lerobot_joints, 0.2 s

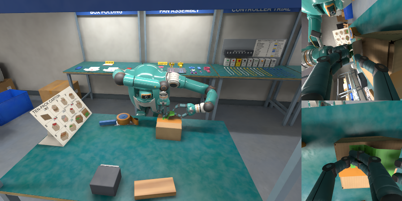R joints 136 8 -83 83 106 -80 6, 331 209 122, -2 2 -100, -11 99 2, 0, tips 0 0 143, 12 2 145, -12 3 144. L joints -8 69 32 116 -32 75 85, 323 290 160, 8 -96 -25, 20 26 -94, 10, tips 0 15 145, 12 -13 146, -12 -12 146. Torso joints 375. Base. Camera 1312 373 765, -86 -23 -46, -25 97 -1
{"right_j1.pos": 135.5, "right_j2.pos": 8.0, "right_j3.pos": -83.0, "right_j4.pos": 82.7, "right_j5.pos": 106.3, "right_j6.pos": -79.8, "right_j7.pos": 5.5, "right_grip.pos": 0, "right_thumb_x.pos": 0.0, "right_thumb_y.pos": 0.2, "right_thumb_z.pos": 142.7, "right_index_x.pos": 11.5, "right_index_y.pos": 1.6, "right_index_z.pos": 144.5, "right_middle_x.pos": -11.5, "right_middle_y.pos": 2.8, "right_middle_z.pos": 144.1, "left_j1.pos": -8.1, "left_j2.pos": 68.9, "left_j3.pos": 32.1, "left_j4.pos": 116.1, "left_j5.pos": -32.3, "left_j6.pos": 75.1, "left_j7.pos": 84.6, "left_grip.pos": 8, "left_thumb_x.pos": 0.0, "left_thumb_y.pos": 14.7, "left_thumb_z.pos": 144.6, "left_index_x.pos": 11.5, "left_index_y.pos": -13.1, "left_index_z.pos": 146.3, "left_middle_x.pos": -11.5, "left_middle_y.pos": -12.5, "left_middle_z.pos": 146.5, "t1.pos": 375.2, "forward.pos": 0.0, "left.pos": 0.0, "turn_left.pos": 0.0}

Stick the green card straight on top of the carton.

{"right_j1.pos": 135.1, "right_j2.pos": 7.8, "right_j3.pos": -83.4, "right_j4.pos": 82.8, "right_j5.pos": 106.1, "right_j6.pos": -79.5, "right_j7.pos": 5.5, "right_grip.pos": 0, "right_thumb_x.pos": 0.0, "right_thumb_y.pos": 18.3, "right_thumb_z.pos": 131.1, "right_index_x.pos": 11.5, "right_index_y.pos": -12.4, "right_index_z.pos": 137.5, "right_middle_x.pos": -11.5, "right_middle_y.pos": -10.7, "right_middle_z.pos": 137.2, "left_j1.pos": -7.9, "left_j2.pos": 68.9, "left_j3.pos": 32.0, "left_j4.pos": 116.0, "left_j5.pos": -32.3, "left_j6.pos": 75.1, "left_j7.pos": 84.6, "left_grip.pos": 11, "left_thumb_x.pos": 0.0, "left_thumb_y.pos": 18.3, "left_thumb_z.pos": 145.3, "left_index_x.pos": 11.5, "left_index_y.pos": -12.7, "left_index_z.pos": 146.2, "left_middle_x.pos": -11.5, "left_middle_y.pos": -12.8, "left_middle_z.pos": 146.5, "t1.pos": 375.0, "forward.pos": 0.0, "left.pos": 0.1, "turn_left.pos": 0.0}
